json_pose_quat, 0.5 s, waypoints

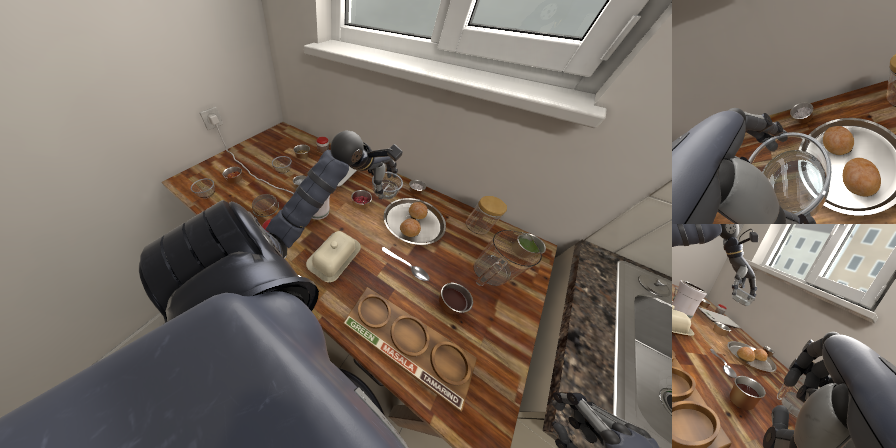R 390 -158 172, 19 63 -76, 42 64 64, 11, tips 18 28 106, 17 65 108, 7 43 74, -10 40 66, -21 39 59. L 528 392 222, 24 -25 -94, -90 -42 -11, 80, tips 16 -1 124, 24 -97 125, 6 -94 125, -10 -43 56, -22 -42 51. Base. Head 54 51. Camera 96 62 669, 38 51 -77, 80 -59 0
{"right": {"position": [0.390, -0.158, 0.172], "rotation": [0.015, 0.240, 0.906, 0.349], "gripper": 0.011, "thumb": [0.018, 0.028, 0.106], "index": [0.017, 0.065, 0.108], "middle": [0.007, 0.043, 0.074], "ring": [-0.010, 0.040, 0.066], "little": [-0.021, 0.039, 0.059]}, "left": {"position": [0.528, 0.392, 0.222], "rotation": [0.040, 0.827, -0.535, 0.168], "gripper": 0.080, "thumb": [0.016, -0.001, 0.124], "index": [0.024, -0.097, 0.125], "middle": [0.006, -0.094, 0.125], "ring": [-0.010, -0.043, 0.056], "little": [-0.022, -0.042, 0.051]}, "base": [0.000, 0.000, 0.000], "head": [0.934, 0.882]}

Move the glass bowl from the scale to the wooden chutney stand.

{"right": {"position": [0.389, -0.158, 0.172]}, "left": {"position": [0.488, 0.284, 0.184], "rotation": [0.067, 0.739, -0.650, 0.163], "gripper": 0.065, "thumb": [0.016, -0.021, 0.124], "index": [0.023, -0.083, 0.126], "middle": [0.006, -0.088, 0.125], "ring": [-0.011, -0.042, 0.056], "little": [-0.021, -0.041, 0.052]}}
